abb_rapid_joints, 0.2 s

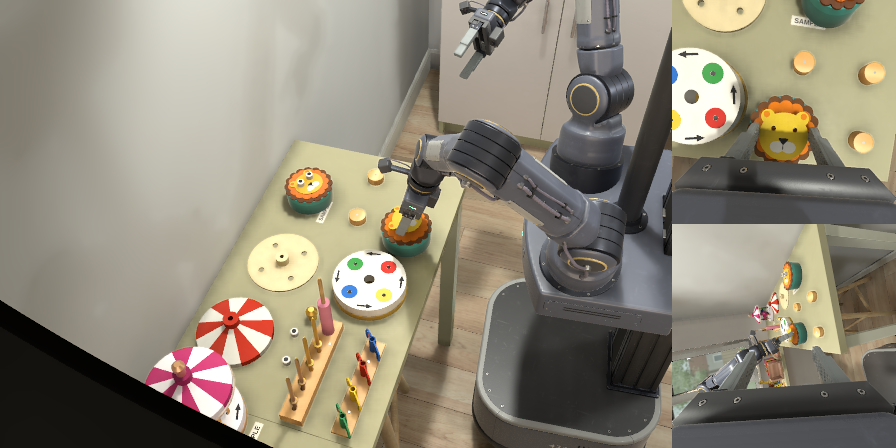R joints 34 14 -16 112 52 83 128, 371 -293 223, 39 85 -34, -14 -31 -94, 80. L joints -2 37 24 118 110 -41 76, 435 80 78, 29 -2 -96, -5 -100 0, 70. Torso joints 446. Camera 210 1127 1336, 23 -61 -76, -96 -25 -8
T_ROB_R: MoveAbsJ [34.2,13.8,-15.8,112.4,51.8,83.4,128.3], vmax, fine, tool0;
T_ROB_R: g_MoveTo 79.6;
T_ROB_L: MoveAbsJ [-2.2,36.9,24.5,118.4,109.8,-40.5,76.1], vmax, fine, tool0;
T_ROB_L: g_MoveTo 69.9;
Set_torso [446.0];

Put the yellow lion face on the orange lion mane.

T_ROB_L: MoveAbsJ [-2.5,38.3,23.4,118.3,107.9,-39.6,77.7], vmax, fine, tool0;
T_ROB_L: g_MoveTo 69.5;
